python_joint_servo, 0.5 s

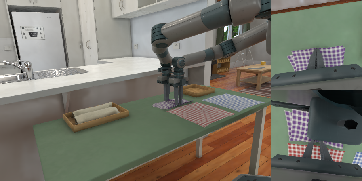R joints 63 -10 -91 63 64 -82 74, 562 179 21, 0 0 -100, 1 -100 0, 26. L joints 78 25 -110 74 85 -63 -127, 674 179 21, 0 0 -100, 1 -100 0, 2. Torso joints 739. Base. Camera -260 1013 413, 82 -51 -25, -54 -84 -5
right.servo_j([1.100, -0.172, -1.582, 1.095, 1.120, -1.424, 1.297])
right.gripper.move(0.026)
left.servo_j([1.353, 0.442, -1.911, 1.296, 1.478, -1.095, -2.217])
left.gripper.move(0.002)
torso.move(0.739)
base.move(0.000, 0.000, 0.000)

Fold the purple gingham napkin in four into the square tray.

right.servo_j([1.109, -0.163, -1.575, 1.135, 1.123, -1.447, 1.321])
right.gripper.move(0.032)
left.servo_j([1.354, 0.442, -1.915, 1.305, 1.475, -1.101, -2.208])
left.gripper.move(0.000)
